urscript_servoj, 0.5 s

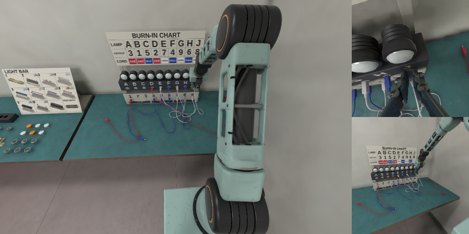R joints 5 38 2 92 -1 20 -2, 707 -38 170, 49 -1 -87, -2 -100 0, 11. Torso joints 356. Camera -3 130 708, 64 -4 -77, -6 -100 0
servoj([0.0931, 0.6663, 0.0418, 1.6035, -0.0192, 0.3558, -0.0328])
rq_move(235)
set_torso([0.356])

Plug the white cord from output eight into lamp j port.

servoj([0.0927, 0.6655, 0.0416, 1.6055, -0.0192, 0.3557, -0.0324])
rq_move(201)
